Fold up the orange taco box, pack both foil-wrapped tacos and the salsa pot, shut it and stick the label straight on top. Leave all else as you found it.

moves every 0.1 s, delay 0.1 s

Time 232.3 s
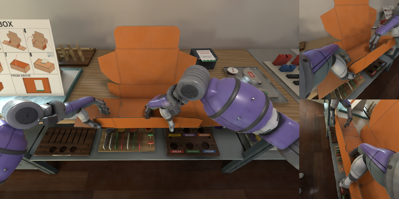C548 R509608319508598482424518562096t516492623i521606624m504607625r487607621e588572278 L456606323548588497471513405042t515482625i521425625m504425625r487424622e399586233 E500548

L508500528496491504500
L513500526495490505500
L518500522496490507500t500497499
Rm499503501 L523501517496491508500
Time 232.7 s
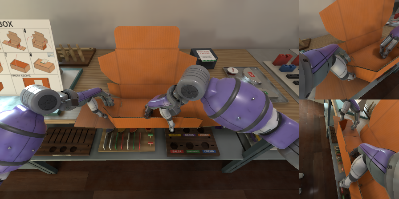C548 R509608319508598482424518562096t516492623i521606624m504607625r487607621e588572278 L459606334542591498483506402044t515484625i521425625m504425625r487424622e404588245 E500548

L527501511497492509500t500496499
L529502505498493509500
L528502499500496508500
Rm498503501 L527503494500498507500t501498500
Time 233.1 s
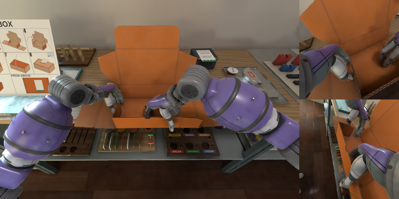C548 R509608319508598482424518562096t516492623i521606624m504607625r487607621e588572278 L470607337531595498494500400041t514481624i521425625m504425625r487424622e414590256 E500548

L524503489500500505500t502499501
L521503487500501503500
L517504487500501503500t502501501
Rm498503501 L513503489500501502500t501498500i500503500m500503500r500503500
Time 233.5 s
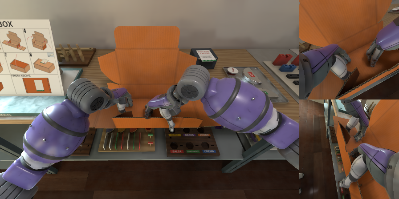C548 R509608319508598482424518562096t516492623i521606624m504606625r487607621e588572278 L479608333524597499494500400039t515479624i521425625m504425625r487424622e420593258 E500548

L504502497t500495500i500505500m500505500r500506500
L493500506500500499500i500505500m500505500
L478498516500499496500t500495500i500505500m500505500r500506500
L465496522499499493500t500496500i500505500m500505500r500506500
